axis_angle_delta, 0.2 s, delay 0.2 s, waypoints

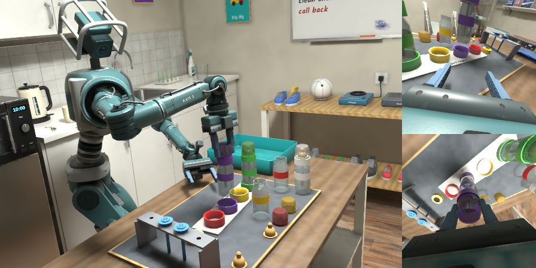R 385 -501 1026, 5 -14 -99, 93 36 0, 48. L 351 -339 865, -2 -98 -19, -100 2 1, 80. Base. Camera 50 -1553 1421, 23 93 -29, 96 -26 -8

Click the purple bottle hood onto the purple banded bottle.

right position: 0.1 -0.2 -0.8; rotation: -0.10 -0.98 0.20 0.5; gripper: 4.1
left position: 0.0 0.0 0.0; rotation: 0.19 0.98 0.03 0.3
base: 0.0 0.0 0.0
